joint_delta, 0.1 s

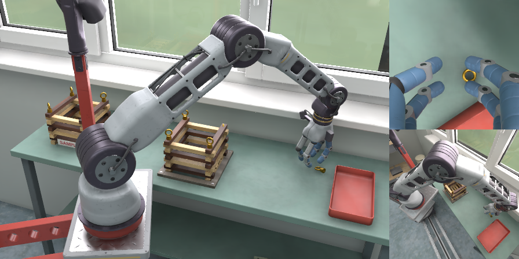R joints -21 50 78 7 53 -10, 926 259 766, -6 8 -99, 89 45 -2, 27, tips 19 -22 146, 18 22 147, -18 22 147, -18 -22 147. Torso joints 296. Base. Camera 484 -894 1584, 5 86 -52, 100 -5 0

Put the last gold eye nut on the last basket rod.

R489496500460483614498t500500501i500499500m500499500r500501500 B500500500
